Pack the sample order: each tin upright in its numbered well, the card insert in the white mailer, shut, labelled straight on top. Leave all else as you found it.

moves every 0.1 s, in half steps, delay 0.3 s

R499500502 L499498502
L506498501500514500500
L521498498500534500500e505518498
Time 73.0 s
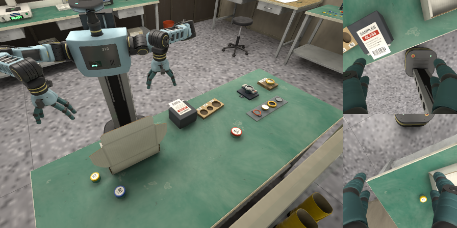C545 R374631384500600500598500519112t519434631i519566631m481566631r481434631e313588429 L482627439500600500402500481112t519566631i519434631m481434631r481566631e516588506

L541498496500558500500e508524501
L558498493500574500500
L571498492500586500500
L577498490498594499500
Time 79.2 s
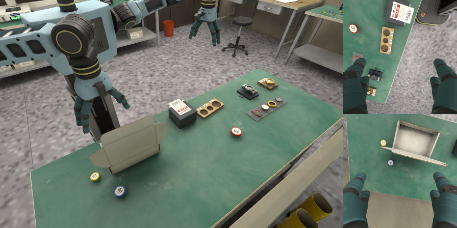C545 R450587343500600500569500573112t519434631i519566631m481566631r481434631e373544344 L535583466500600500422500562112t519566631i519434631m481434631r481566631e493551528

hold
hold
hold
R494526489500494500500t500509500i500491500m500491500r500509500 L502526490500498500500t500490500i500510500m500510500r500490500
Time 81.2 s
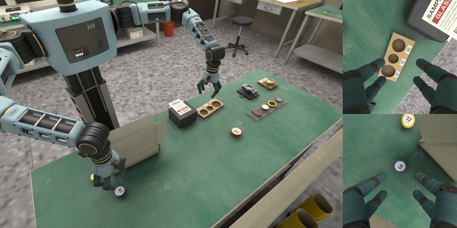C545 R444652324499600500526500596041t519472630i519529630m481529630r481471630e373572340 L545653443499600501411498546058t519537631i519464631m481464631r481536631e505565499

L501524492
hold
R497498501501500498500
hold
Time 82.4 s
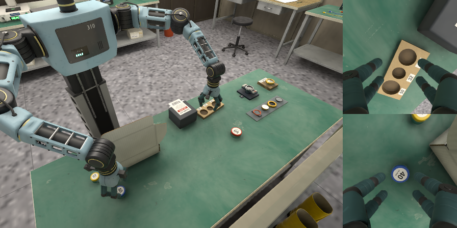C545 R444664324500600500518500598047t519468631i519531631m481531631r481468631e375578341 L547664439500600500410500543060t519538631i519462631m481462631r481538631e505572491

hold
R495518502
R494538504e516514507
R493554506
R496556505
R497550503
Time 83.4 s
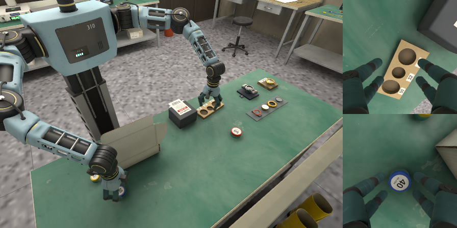C545 R443675325500600500518500598047t519468631i519532631m481532631r481468631e378583343 L547664440500600500410500543060t519538631i519462631m481462631r481538631e505571492

R497500501
hold
hold
hold
hold
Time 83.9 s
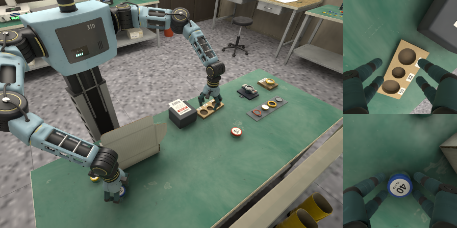C545 R443677324500600500518500598047t519468631i519532631m481532631r481468631e379584344 L547664440500600500410500543060t519538631i519462631m481462631r481538631e505571492

R495496502
hold
hold
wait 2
Rt500505500i500495500m500495500r500505500
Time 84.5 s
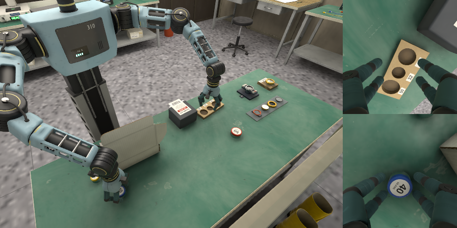C545 R443676325500600500518500598047t519468631i519532631m481532631r481468631e378584343 L547664440500600500410500543060t519538631i519462631m481462631r481538631e505571492

hold
Ri500495500m500495500r500505500
Rt500505500i500495500m500495500r500505500
Rt500505500i500495500m500495500r500505500
Ri500495500m500495500r500505500
Rt500504500i500495500m500495500r500505500
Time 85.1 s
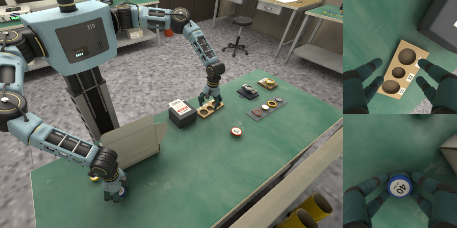C545 R443676325500600500518500598037t519473631i519527631m481527631r481473631e378584343 L547664440500600500410500543060t519538631i519462631m481462631r481538631e505571492

Rt500504500i500495500m500499500r500501500
Rt500504500i500495500
Rt500501500i500498499m500497499r500503499
Rt500504498i500492497m500490497r500510497
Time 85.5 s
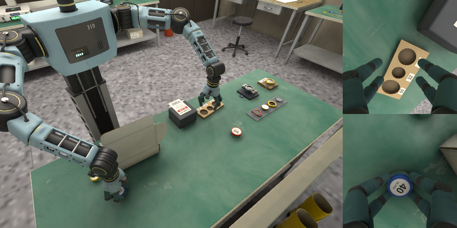C545 R443676325500600500518500598027t519479631i519521631m481523631r481477631e378584343 L547664440500600500410500543060t519538631i519462631m481462631r481538631e505571492

Rt500506498i500488496m500485496r500515496
Rm500487496r500514496
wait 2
R497472501
R496446500
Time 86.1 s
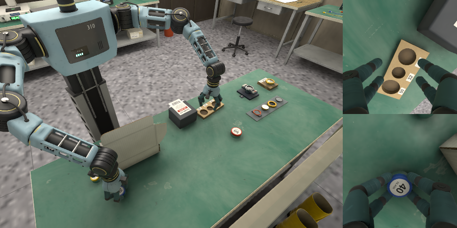C545 R443676325500600500518500598023t519480630i519519631m481520631r481479631e378584343 L547664440500600500410500543060t519538631i519462631m481462631r481538631e505571492

R483424495500494500500
R462420487500486500500
R429432473500480500500t500507498i500488496m500487496r500515495
R399446462500476500500t500508497i500486495m500485495r500516494
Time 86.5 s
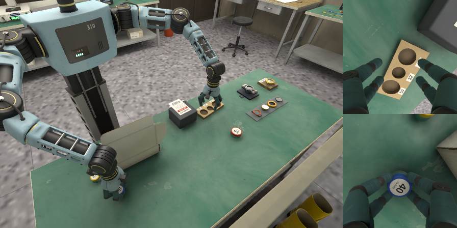C545 R442670324500600500517500599023t519480630i519519631m481520631r481479631e376580342 L547664439500600501410499543060t519538631i519462631m481462631r481538631e505571492

R374460459502474501500t500509497i500485495r500517494
R363466470502472501500
R363472498502470501500i500485494
R369478534501468503500
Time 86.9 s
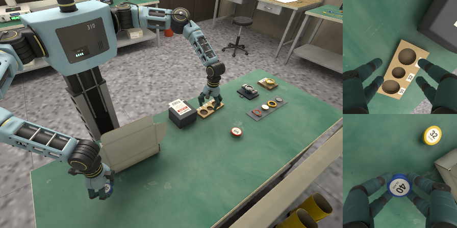C545 R429660319500600500505500600022t519481630i519519631m481520631r481480631e360574338 L547664440500600500410499543060t519538631i519462631m481462631r481538631e505571492

R385484571501468503500
R404490602501466503500
R429490621502466501500
R454486633502466501500
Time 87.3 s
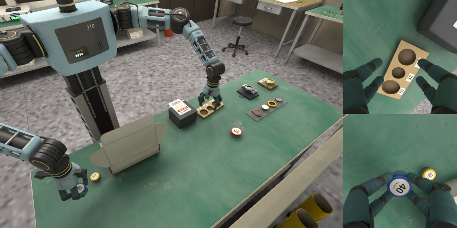C545 R407656321500600500487500599022t519481630i519519631m481519631r481480631e339571339 L547664439500600501410499543060t519538631i519462631m481462631r481538631e505571492

R487478637502468501500e482494507
R519470635502468501500e519492491
R551462626502468501500
R571456615502468501500
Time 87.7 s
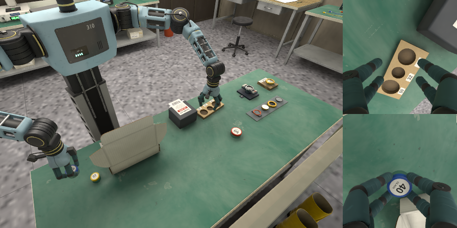C545 R398654342500600500469500595022t519481630i519519631m481519631r481480631e327570343 L547664440500600501410500543060t519538631i519462631m481462631r481538631e505571491

R586452608502470501500
R588452603502472501500
R577458589502476501500
R561466571503480499500
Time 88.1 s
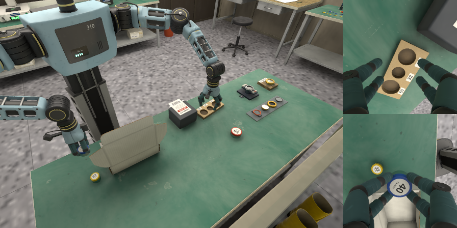C545 R408647361500600500452500588022t519481630i519519631m481519631r481480631e339569339 L547664439500600501410500543060t519538631i519462631m481462631r481538631e505572491

R537478545503486499500
R518488523501492498500
R503496508
hold
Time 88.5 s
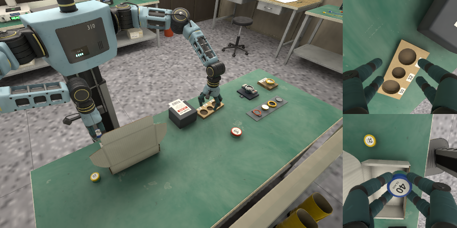C545 R419642374499600500442499581022t519481630i519519631m481519631r481480631e355568337 L547664440500600500410500543060t519538631i519462631m481462631r481538631e505571492

hold
hold
Rt499508498i501485495m501485495r501517495 B500502498
Ri501485495m501485495r501517495 B500509491
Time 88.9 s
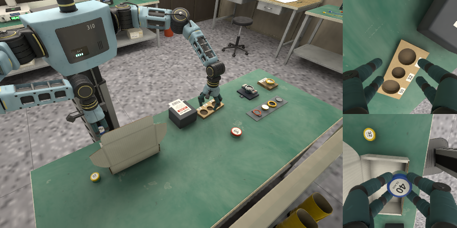C545 R420641375500600500441500581022t519481630i519519631m481519631r481480631e356568337 L547664440500600500410500543060t519538631i519462631m481462631r481538631e505571492

Ri501485494m501485494r501517494 B499520481
Rt499508497i501485495m501485495r501516494 B499531470
Ri501485495m501485495r501516494 B499540462
Ri501485495m501485495r501516494 B500548454
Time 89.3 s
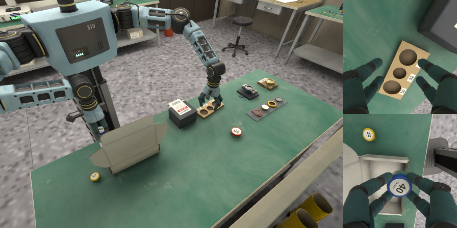C545 R420641376500600501443499582022t519481630i519519631m481519631r481480631e355568340 L548664437500600501411500546060t519538631i519462631m481462631r481538631e508572491

Ri501485494m501485494r501516494 B500555447
Ri501485494m501485494r501516494 B500560441
Ri501485494m501485494r501516494 B500564437
Ri501485495m501485495r501516494 B501566435
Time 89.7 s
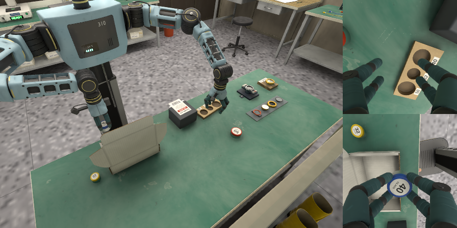C545 R422641386500600500453500589022t519481630i519519631m481520631r481480631e354568358 L558664431500600501417500556060t519538631i519462631m481462631r481538631e524572489

Ri501485495m501485495r501516494 B501567435
Ri501485495m501485495r501516494 B501565437
Ri501485495m501485495r501516494 B500561440
Ri501485495m501485495r501516494 B500556445
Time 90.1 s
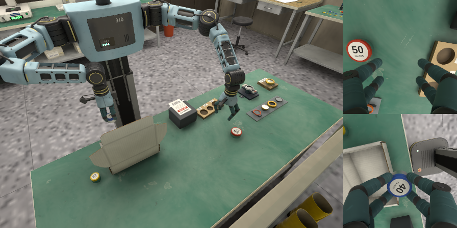C545 R427641399500600500470500596022t519481630i519519631m481519631r481480631e354568384 L568664419500600501429500570060t519538631i519462631m481462631r481538631e545572481

Ri501485495m501485495r501516494 B500550451
Ri502485494m502485494r502516494 B500542459
Ri502485494m502485494r502516494 B500532468
Ri502485494m502485494r502516494 B499522478
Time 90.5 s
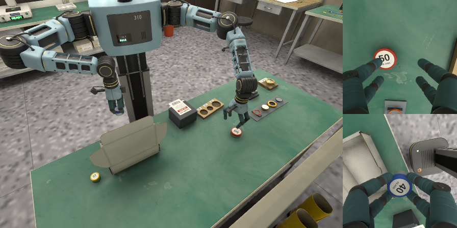C545 R434641409500600500486500599022t519481630i519519631m481520631r481480631e359568407 L576664406500600501441499581060t519538631i519462631m481462631r481538631e563572472

Ri502485495m502485495r502516494 B499512489
Ri502485495m502485495r502516494
Ri502485495m502485495r502516494
Ri502485495m502485495r502516494
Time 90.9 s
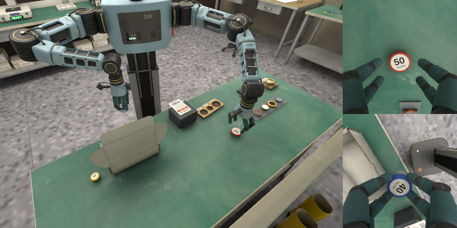C545 R437641414500600500493500600022t519481630i519519631m481519631r481480631e362568416 L579664400500600501447499585060t519538631i519462631m481462631r481538631e570571467

Rt499508498i502485495m502485495r502516494
Ri502485495m502485495r502516494
Ri502485494m502485494r502516494
Ri502485494m502485494r502516494
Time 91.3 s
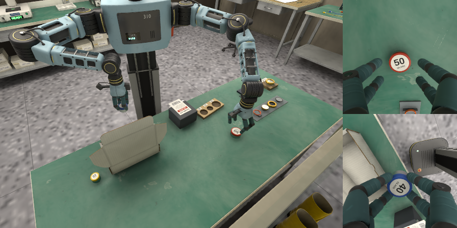C545 R436641413500600500493500600022t519481630i519519631m481520631r481480631e362568416 L578664401500600501447500585060t519538631i519462631m481462631r481538631e570572467

Ri502485494m502485494r502516494
Ri502485495m502485495r502516494
Ri502485495m502485495r502516494
Ri502485495m502485495r502516494
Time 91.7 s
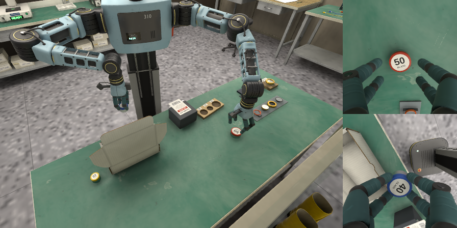C545 R436641414500600500493500600022t519481630i519519631m481519631r481480631e362568416 L579664401500600501447500585060t519538631i519462631m481462631r481538631e570572467

Ri502485495m502485495r502516494
Ri502485495m502485495r502516494
Ri502485495m502485495r502516494 L500510504
Ri502485494m502485494r502516494 L502530505
Ri502485494m502485494r502516494 L504548506
Ri502485494m502485494r502516494 L502558505
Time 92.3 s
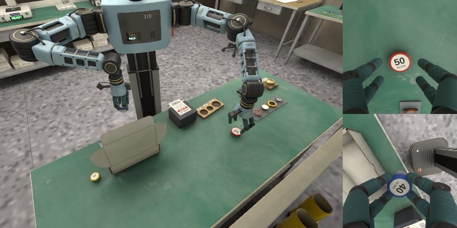C545 R436641414500600500493500600022t519481630i519519631m481520631r481480631e362568416 L579664401500600501447500585060t519538631i519462631m481462631r481538631e570572467

Ri502485495m502485495r502516494 L500554504
Ri502486495m502485495r502516494 L498544504
Ri502486495m502485495r502516494 L498528504
Ri502485495m502485495r502516494 L499514502
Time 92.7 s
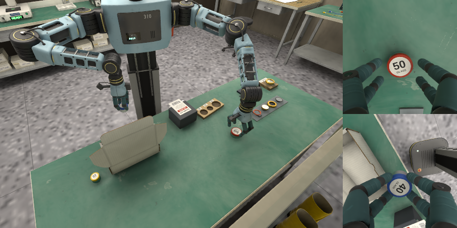C545 R436641413500600500493500600022t519480630i519519631m481519631r481480631e362568416 L579673401500600501447499585060t519538631i519462631m481462631r481538631e568577465

Ri502485495m502485495r502516494
Ri502485495m502485495r502516494
Ri502485495m502485495r502516494
Ri502485494m502485494r502516494
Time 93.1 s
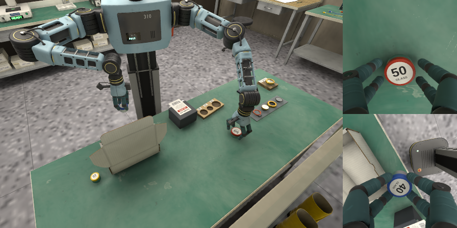C545 R436641414500600500493500600022t519481630i519519631m481519631r481480631e362568416 L579677401500600501447499585060t519538631i519462631m481462631r481538631e567580464

Ri502485494m502485494r502516494 Lt500495500i500505500m500505500r500495500
Ri502485494m502485494r502516494
Ri502485495m502485495r502516494 Lt500495500r500495500
Ri502486495m502485495r502517494 Lt500495500i500505500m500505500r500495500
Ri502486495m502485495r502517494 Lt500495500i500505500m500505500r500495500
Ri502485495m502485495r502516494 Lt500495500i500505500m500505500r500495500
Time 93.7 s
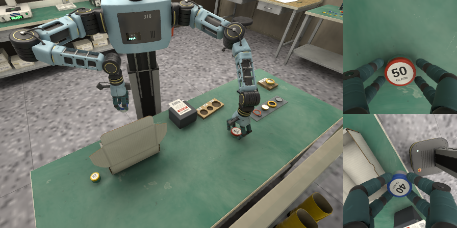C545 R436641414500600500493500600022t519480630i519519631m481519631r481480631e362568416 L579677401500600501447500585052t519534631i519466631m481466631r481534631e567580464

Ri502485495m502485495r502516494 Lt500495500i500506500m500506500r500495500
Ri502485495m502485495r502516494 Lt500495500i500506500m500506500r500495500
Ri502485495m502485495r502516494 Lt500499500i500502500m500502500r500495500
Ri502485495m502485495r502516494 Lt500498499i500504499m500504499r500496499
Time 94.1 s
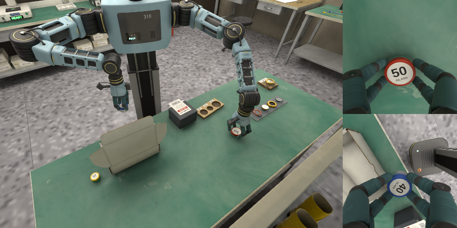C545 R436641414500600500493500600022t519481630i519519631m481519631r481480631e362568416 L579677401500600501447500585042t519528631i519471631m481471631r481529631e567580464

Ri502485495m502485495r502516494 Lt500493498i500511497m500511497r500490497
Ri502485494m502485494r502516494 Lt500489497i500517495m500517495r500484495
Ri502485494m502485494r502516494 Lt500488497i500518495m500518495r500483495
Ri502485494m502485494r502516494
Ri502485495m502485495r502516494
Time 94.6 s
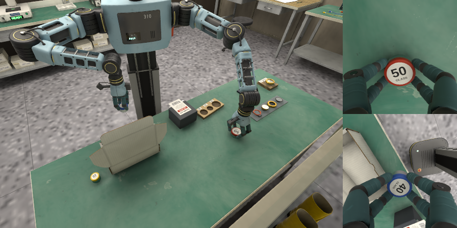C545 R436641414500600500493500600022t519481630i519519631m481520631r481480631e362568416 L579677401500600501447500585039t519527631i519473631m481472631r481527631e567580464

Ri502486495m502485495r502517494
Ri502486495m502485495r502517494
Ri502485495m502485495r502517494
Ri502485495m502485495r502516494
Ri502485495m502485495r502516494 L497480503
Ri502485495m502485495r502516494 L497454503
Ri502485495m502485495r502516494 L484430502500508500500e518454514
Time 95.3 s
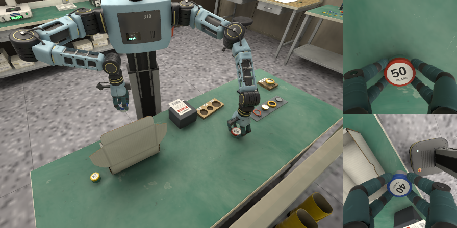C545 R436641414500600500493500600022t519481630i519519631m481519631r481480631e362568416 L579677401500600501447500585037t519526630i519473631m481473631r481527631e567580464

Ri502485495m502485495r502516494 L464420502500518500500
Ri502485495m502485495r502516494 L429428501500532500500
Ri502485494m502485495r502516494 L393446499500542500500
Ri502485494m502485495r502516494 L367462498500548500500e493472486
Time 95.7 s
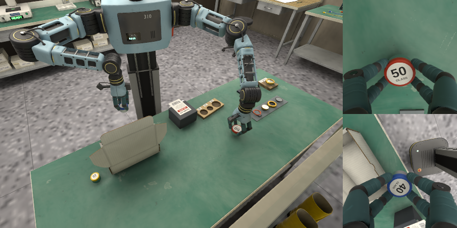C545 R437641414500600500493500600022t519481630i519519631m481520631r481480631e362567416 L577668401500600500450500587037t519526630i519473631m481473631r481527631e570574467

Ri502485494m502485494r502516494 L353472496500552500500e483474470
Ri502485495m502485495r502516494 L350476497502554501500
Ri502485495m502485495r502516494 L348476498501556503500
Ri502485495m502485495r502516494 L350474499501556503500
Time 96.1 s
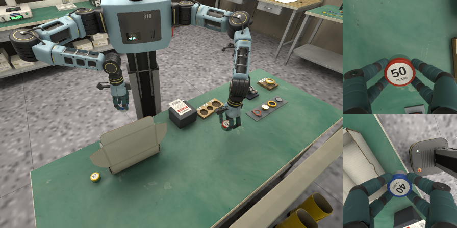C545 R436641414500600500493500600022t519481630i519519631m481520631r481480631e362568416 L558661401501600500473500596037t519526630i519473631m481473631r481527631e570568466

Ri502485495m502485495r502516494 L351474500499554502500e458490451
Ri502485494m502485495r502516494 L366476497499548502500e453492448
Ri502485494m502485495r502516494 L387480498499544502500e458490457
Ri502485494m502485495r502516494 L424486499499532502500
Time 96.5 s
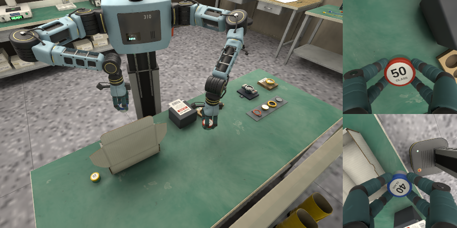C545 R436641413500600500493500600022t519481630i519519631m481520631r481480631e362568416 L534657400500600500505500600037t519526630i519473631m481473631r481527631e565565459

Ri502485495m502485495r502516494 L458492501
Ri502485495m502485495r502516494
Ri502485495m502485495r502516494
Ri502485495m502485495r502516494
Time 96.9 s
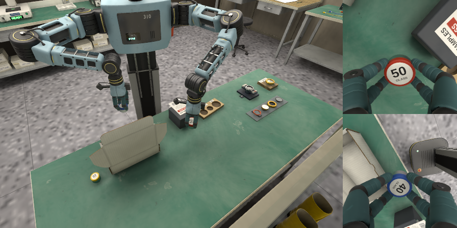C545 R436641413500600500493500600022t519481630i519519631m481519631r481480631e362568416 L518655399500600500525500597037t519526630i519473631m481473631r481527631e559564454

Ri502485494m502485495r502516494
Ri502485494m502485495r502516494
Ri502485494m502485495r502516494
Ri502485495m502485495r502516494
Ri502485495m502485495r502516494 L501498503
Ri502485495m502485495r502516494
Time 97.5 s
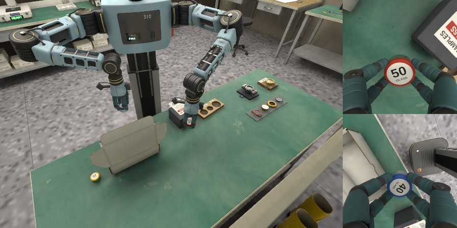C545 R436641413500600500493500600022t519481630i519519631m481520631r481480631e362568416 L518655399500600500526500597037t519526630i519473631m481473631r481527631e559564453

Ri502485495m502485495r502516494
Ri502485494m502485495r502516494
Ri502485494m502485495r502516494
Ri502485494m503485495r502516494
Ri503485495m503485495r502516494 B500500501
Ri503485495m503485495r503516494 B500500508
Ri503485495m503485495r503516494 B500501521
Ri503485494m503485495r503516494 B500502536
Ri503485494m503485495r503516494 B500503549
